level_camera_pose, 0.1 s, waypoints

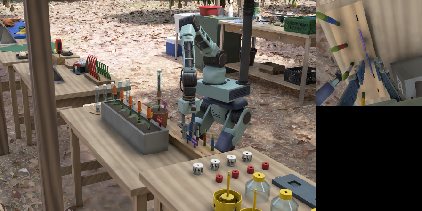R 153 754 1850, 0 100 0, -89 0 -46, 28. Camera 1550, 0 31 95, 100 -1 0
R538689713500600500411500454028

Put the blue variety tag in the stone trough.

R538688713500600500411500455000
